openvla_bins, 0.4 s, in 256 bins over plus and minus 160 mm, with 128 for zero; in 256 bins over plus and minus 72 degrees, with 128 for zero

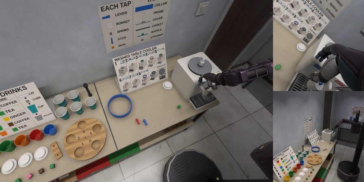R 412 -38 882, -2 53 84, -37 -79 49, 42, tips 12 12 104, 20 67 105, 5 66 105, -9 34 55, -18 33 50. Base. Camera 988, 2 -53 -85

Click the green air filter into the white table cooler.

75 171 162 128 127 125 132 128 128 128 128 128 128 128 128 128 128 128 128 128 128 128 128 128 128
